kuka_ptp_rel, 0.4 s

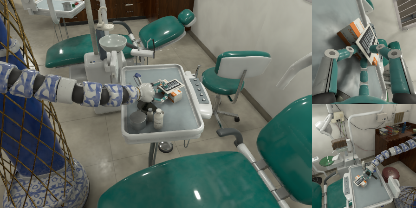R joints -63 21 -6 3 70 -11 -27, 216 794 43, -34 88 -34, 75 47 47, 30, tips 0 -23 147, 20 11 146, -20 11 146. Torso joints 762. Camera 1016 514 717, -71 22 -67, 28 96 2

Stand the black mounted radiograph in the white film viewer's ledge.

PTP_REL {A1 0.08, A2 -0.03, A3 -0.04, A4 0.03, A5 -0.13, A6 -0.01, A7 0.09}
GRIP(20.6)
SET_thumb({thumb_x 0.0, thumb_y 6.1, thumb_z 0.5})
SET_index({index_x -4.6, index_y -1.9, index_z -0.5})
SET_middle({middle_x 4.6, middle_y -1.9, middle_z -0.5})
